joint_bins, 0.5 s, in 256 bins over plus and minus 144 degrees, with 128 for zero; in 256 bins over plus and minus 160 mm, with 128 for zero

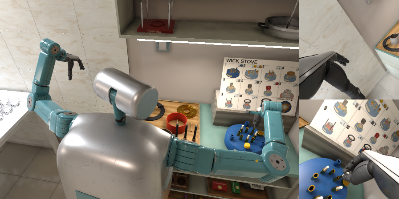R joints 53 75 -32 83 71 -65 10, 539 -548 150, 0 0 -100, 99 -14 0, 0, tips 16 39 124, 24 53 125, 6 52 125. L joints 68 67 -2 107 74 -116 18, 432 449 357, 0 0 -100, -100 0 0, 96, tips 15 12 123, 21 -106 124, 4 -106 125. Torso joints 270. Base. Camera -368 -271 940, 74 26 -62, 32 -95 -2

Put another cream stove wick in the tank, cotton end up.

124 128 127 128 128 133 129 0 128 128 128 128 128 128 128 128 128 128 128 128 128 128 128 128 255 128 128 128 128 128 128 128 128 128 128 128 128 128
